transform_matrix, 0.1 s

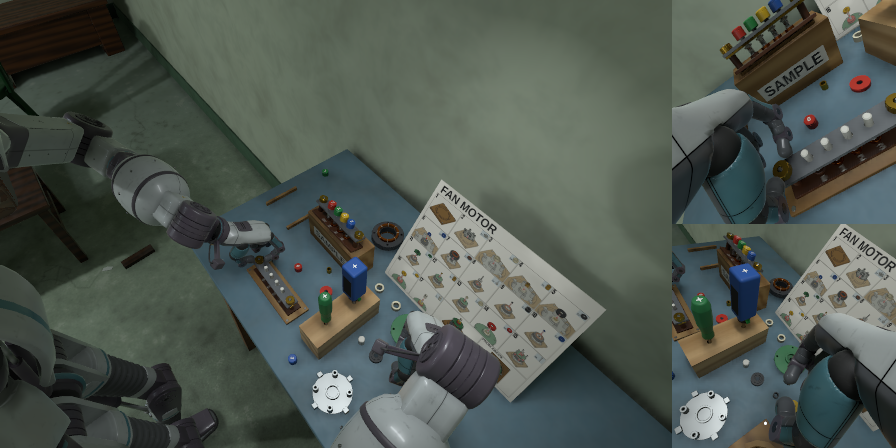R 534 -360 201, -30 7 -95, 77 61 -20, 8, tips 24 38 133, 26 78 136, 9 54 92. L 447 92 49, 1 1 -100, -100 -6 -1, 7, tips 14 -38 133, 37 -75 135, 9 -56 87. Base. Camera 286 -554 999, 32 53 -79, 84 -55 -2
right matrix: -0.565 0.768 -0.302 0.534 0.790 0.609 0.072 -0.360 0.239 -0.198 -0.951 0.201; gripper: 0.008; thumb: 0.024 0.038 0.133; index: 0.026 0.078 0.136; middle: 0.009 0.054 0.092
left matrix: 0.061 -0.998 0.006 0.447 -0.998 -0.061 0.007 0.092 -0.007 -0.006 -1.000 0.049; gripper: 0.007; thumb: 0.014 -0.038 0.133; index: 0.037 -0.075 0.135; middle: 0.009 -0.056 0.087
base: 0.000 0.000 0.000

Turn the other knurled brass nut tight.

right index: 0.027 0.078 0.136
left gripper: 0.011; thumb: 0.026 -0.035 0.133; index: 0.026 -0.078 0.135
